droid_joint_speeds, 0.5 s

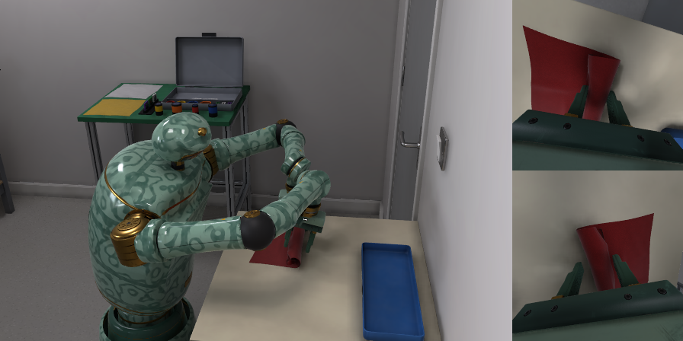R joints 121 1 -95 79 -103 111 126, 498 51 37, -21 -2 -98, -97 -8 21, 54. L joints 119 45 -91 123 131 -110 28, 482 170 27, 5 0 -100, 99 9 5, 34. Torso joints 134. Base. Camera 742 -1263 933, -24 87 -44, 97 25 -3

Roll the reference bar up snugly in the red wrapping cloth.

[-0.09, -0.12, -0.11, -0.39, 0.18, 0.25, -0.41, 0.51, -0.04, 0.04, 0.03, 0.31, -0.41, -0.02, 0.28, 0.74, 0.001, 0.000, 0.000, 0.000]
